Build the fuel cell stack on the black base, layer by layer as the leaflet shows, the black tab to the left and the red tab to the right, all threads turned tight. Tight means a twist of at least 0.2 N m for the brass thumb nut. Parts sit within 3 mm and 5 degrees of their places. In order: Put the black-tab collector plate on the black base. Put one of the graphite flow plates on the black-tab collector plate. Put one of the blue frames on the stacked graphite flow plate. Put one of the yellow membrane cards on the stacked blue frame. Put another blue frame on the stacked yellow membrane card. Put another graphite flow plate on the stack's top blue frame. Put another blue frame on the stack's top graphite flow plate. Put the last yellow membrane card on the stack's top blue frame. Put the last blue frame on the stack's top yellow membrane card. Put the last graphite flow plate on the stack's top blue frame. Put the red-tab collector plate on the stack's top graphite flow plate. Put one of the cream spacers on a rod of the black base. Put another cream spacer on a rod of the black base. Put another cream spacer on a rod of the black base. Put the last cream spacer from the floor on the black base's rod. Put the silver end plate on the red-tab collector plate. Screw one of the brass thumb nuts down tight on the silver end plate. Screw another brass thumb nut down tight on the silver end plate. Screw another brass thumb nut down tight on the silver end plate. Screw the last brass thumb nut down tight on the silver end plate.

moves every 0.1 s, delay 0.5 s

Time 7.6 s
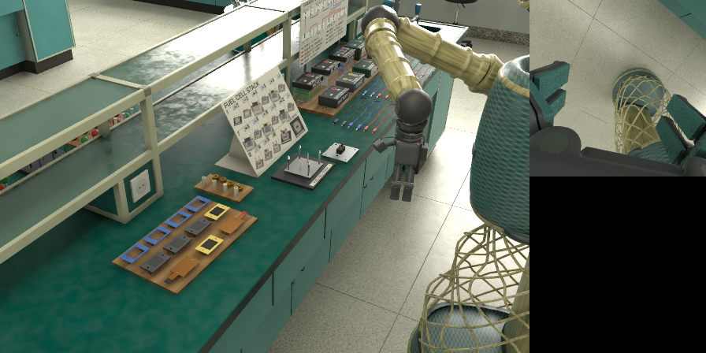C533 R590706554500600500524500597112e588634674

hold
R500498500
R500492500e500493500
R500485500e500484500
R501479500e500479500
R501475500e501478500
R500476500e501479500
R500480500e500481500
R500482500e500481500
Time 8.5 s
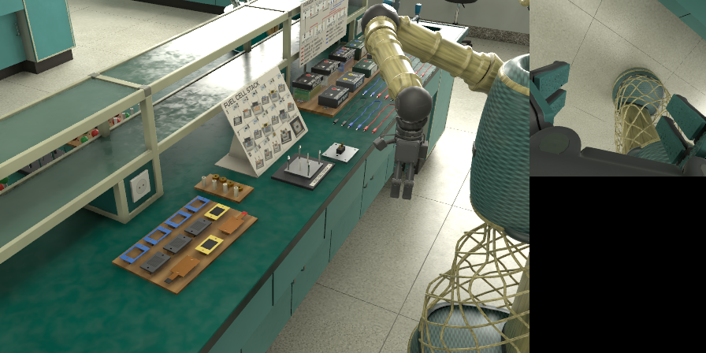C533 R589703554500600500524500597112e588633674

R500481500e500481500
R500481500e500481500
R500481500e500481500
R500481500e500481499
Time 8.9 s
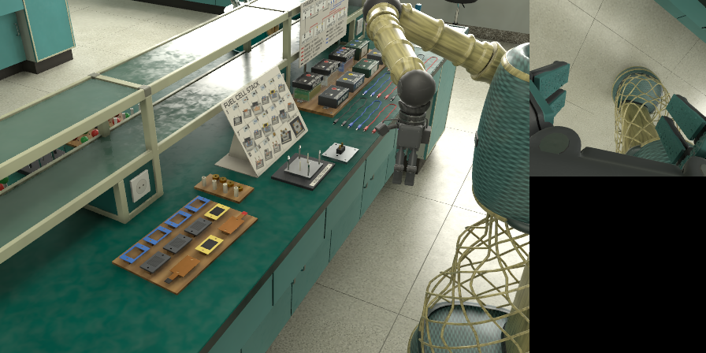C533 R590693554500600500524500597112e589624674

R500481499e500481500
R500483499e499482500
R500488500e498484500
R500494500
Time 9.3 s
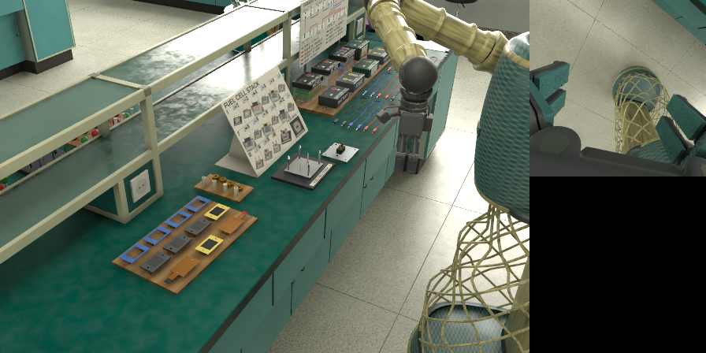C533 R589684554500600500524500597112e589615674

hold
hold
hold
hold
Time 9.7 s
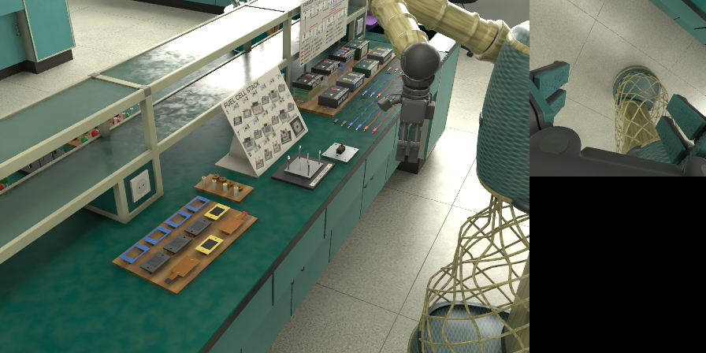C533 R589676554500600500524500597112e588607674

hold
B500500503
B500500510
B500500518
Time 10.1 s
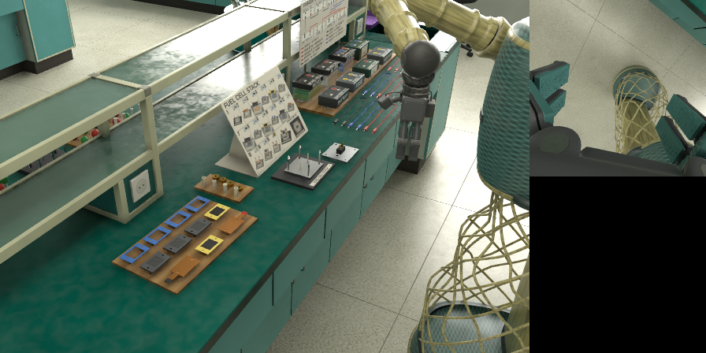C533 R589676554500600500524500597112e588605674

B500500525
R501500499 B500500532
B500500539
B500500546
R500500499 B500500552
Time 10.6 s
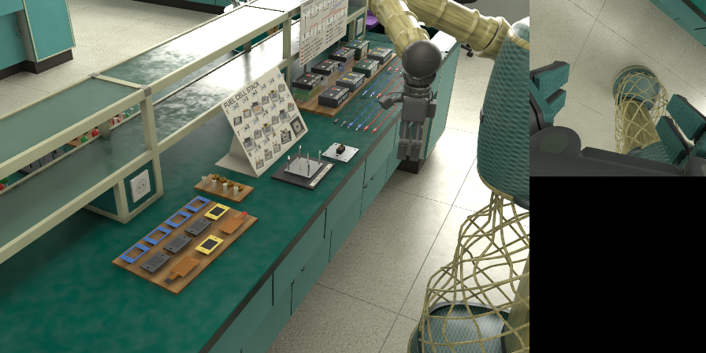C533 R590675553500600500523500597112e587605672

B500500558
R501500499 B500500563
B500500567
B500500572
